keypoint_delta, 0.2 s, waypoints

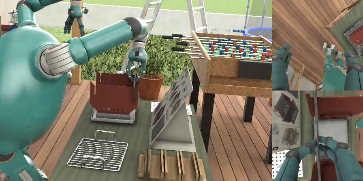R 29 523 1931, -5 94 -35, -100 -5 3, 0, tips 0 -7 145, 12 7 146, -12 7 146. L -305 373 2229, 0 100 0, 67 0 -74, 126, tips 0 75 145, 12 -74 147, -12 -74 147. Base. Camera 708, 2 29 96, 100 -7 0

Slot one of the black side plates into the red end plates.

R500513502505500500496500500t500523487i500482491m500480489 L500500500 B500500500
